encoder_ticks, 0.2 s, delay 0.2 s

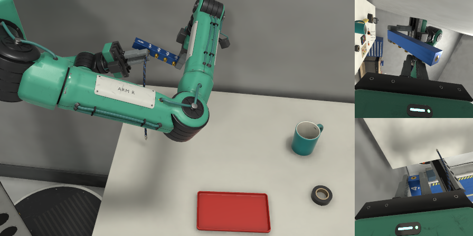R joints 59 35 -61 87 88 -102 93, 576 -178 269, -33 23 -91, -70 -71 8, 25. L joints -3 3 -43 107 -3 5 98, 482 -124 312, 70 -65 30, -17 26 95, 12. Torso joints 888. Camera -45 -996 1214, 38 52 -77, 79 -61 -1
2715,2446,1356,3039,3046,890,3106,25,2017,2086,1564,3268,2009,2100,3166,12,888

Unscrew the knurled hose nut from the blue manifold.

2715,2444,1359,3032,3057,884,3103,0,2069,1969,1603,2958,2008,2689,3135,0,888
